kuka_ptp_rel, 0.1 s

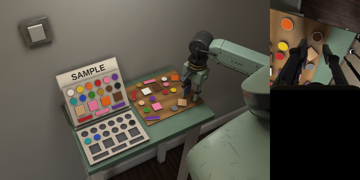R joints 90 98 -79 119 -78 96 -71, 587 -206 52, 0 1 -100, -98 -20 0, 34. Torso joints 561. Base. Camera 63 354 833, 61 -35 -72, -51 -86 -1

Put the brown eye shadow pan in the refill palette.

PTP_REL {A1 0.31, A2 -0.32, A3 -0.47, A4 -0.52, A5 -0.56, A6 -0.15, A7 -0.94}
